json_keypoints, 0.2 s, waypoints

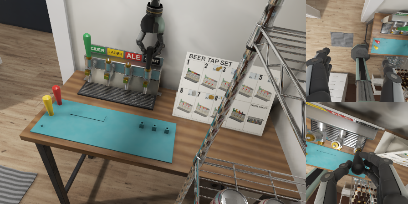R 648 -452 275, -1 0 -100, 38 -92 0, 25, tips 0 -20 145, 23 16 146, 0 23 148, -23 16 146. L 537 144 543, 0 0 -100, 0 -100 0, 126, tips 0 76 145, 23 -74 147, 0 -74 147, -23 -74 147. Base. Camera -111 -552 671, 75 5 -66, 17 -98 12
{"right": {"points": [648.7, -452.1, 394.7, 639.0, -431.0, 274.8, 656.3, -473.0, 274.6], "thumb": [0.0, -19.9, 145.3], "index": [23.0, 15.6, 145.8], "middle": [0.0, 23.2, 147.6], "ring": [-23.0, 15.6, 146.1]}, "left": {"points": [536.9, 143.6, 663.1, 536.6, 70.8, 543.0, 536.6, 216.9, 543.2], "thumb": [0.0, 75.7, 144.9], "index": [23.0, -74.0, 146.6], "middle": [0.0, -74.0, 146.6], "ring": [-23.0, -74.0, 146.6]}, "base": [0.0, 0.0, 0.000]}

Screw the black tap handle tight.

{"right": {"points": [648.4, -451.7, 394.4, 638.4, -430.5, 274.4, 656.2, -473.1, 274.3], "thumb": [0.0, -20.5, 145.4], "index": [23.0, 16.6, 145.8], "middle": [0.0, 24.3, 147.7], "ring": [-23.0, 16.5, 146.0]}, "left": {"points": [536.9, 143.9, 663.0, 536.7, 71.0, 543.0, 536.7, 217.1, 543.0]}, "base": [-0.4, 0.1, 0.000]}
